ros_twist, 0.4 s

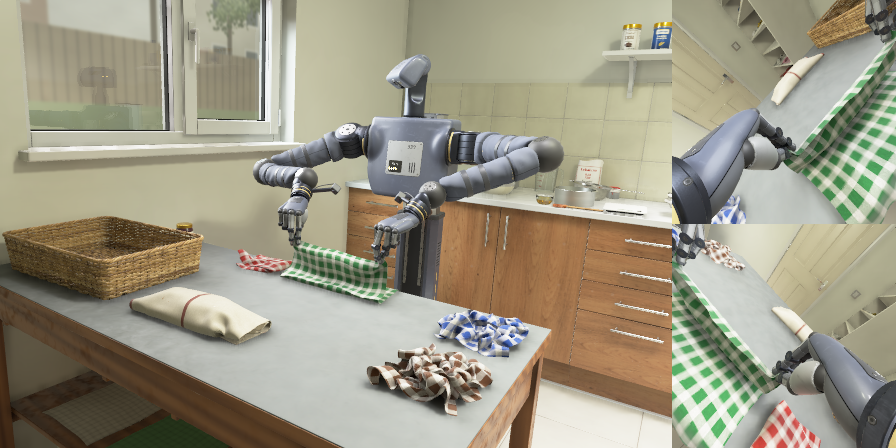R 534 -162 109, 25 7 -97, 93 26 26, 0, tips 15 43 124, 25 49 125, 7 49 127, -10 43 56, -22 42 51. L 567 120 109, 23 -12 -97, -85 47 -26, 0, tips 14 -45 124, 24 -48 125, 6 -51 125, -10 -43 56, -22 -42 51. Base. Camera 1751 604 463, -87 -45 -21, -47 88 4

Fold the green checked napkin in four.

right_twist: {linear: {x: -0.007, y: 0.001, z: -0.006}, angular: {x: 0.00, y: 0.00, z: 0.00}}
right_gripper: {position: 0.000}
right_thumb: {thumb_x: 0.000, thumb_y: 0.000, thumb_z: 0.000}
right_index: {index_x: 0.000, index_y: 0.000, index_z: 0.000}
right_middle: {middle_x: 0.000, middle_y: 0.000, middle_z: 0.000}
right_ring: {ring_x: 0.000, ring_y: 0.000, ring_z: 0.000}
right_little: {little_x: 0.000, little_y: 0.000, little_z: 0.000}
left_twist: {linear: {x: -0.009, y: 0.002, z: -0.006}, angular: {x: 0.00, y: 0.00, z: 0.00}}
left_gripper: {position: 0.000}
left_thumb: {thumb_x: 0.000, thumb_y: 0.000, thumb_z: 0.000}
left_index: {index_x: 0.000, index_y: 0.000, index_z: 0.000}
left_middle: {middle_x: 0.000, middle_y: 0.000, middle_z: 0.000}
left_ring: {ring_x: 0.000, ring_y: 0.000, ring_z: 0.000}
left_little: {little_x: 0.000, little_y: 0.000, little_z: 0.000}
cmd_vel: {linear: {x: 0.000, y: 0.000}, angular: {z: 0.000}}
